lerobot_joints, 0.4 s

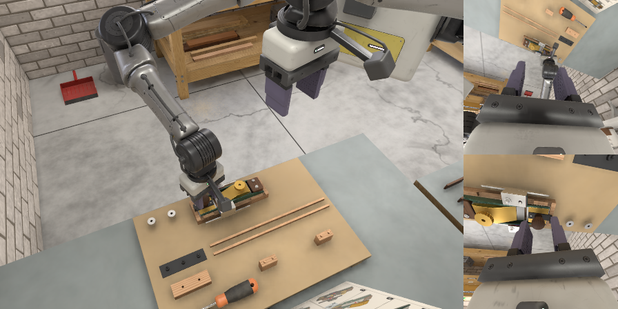R joints 73 40 -103 107 69 -71 -3, 455 -174 116, 0 0 -100, 96 -27 0, 35. L joints 118 17 -95 101 117 -88 -29, 439 -1 502, 0 0 -100, 93 -36 0, 52. Torso joints 464. Base. Camera 807 115 808, -56 -33 -76, -52 86 0
{"right_j1.pos": 72.7, "right_j2.pos": 40.4, "right_j3.pos": -103.1, "right_j4.pos": 106.8, "right_j5.pos": 69.3, "right_j6.pos": -71.0, "right_j7.pos": -2.9, "right_grip.pos": 37, "left_j1.pos": 117.9, "left_j2.pos": 17.5, "left_j3.pos": -95.3, "left_j4.pos": 101.0, "left_j5.pos": 116.5, "left_j6.pos": -88.5, "left_j7.pos": -29.2, "left_grip.pos": 55, "t1.pos": 463.6, "forward.pos": 0.0, "left.pos": 0.0, "turn_left.pos": 0.0}

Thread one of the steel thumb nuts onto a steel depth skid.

{"right_j1.pos": 73.9, "right_j2.pos": 42.7, "right_j3.pos": -108.2, "right_j4.pos": 94.1, "right_j5.pos": 74.3, "right_j6.pos": -62.6, "right_j7.pos": -49.8, "right_grip.pos": 37, "left_j1.pos": 117.9, "left_j2.pos": 17.5, "left_j3.pos": -95.3, "left_j4.pos": 101.0, "left_j5.pos": 116.6, "left_j6.pos": -88.6, "left_j7.pos": -29.2, "left_grip.pos": 55, "t1.pos": 462.9, "forward.pos": -0.1, "left.pos": 0.1, "turn_left.pos": 0.0}
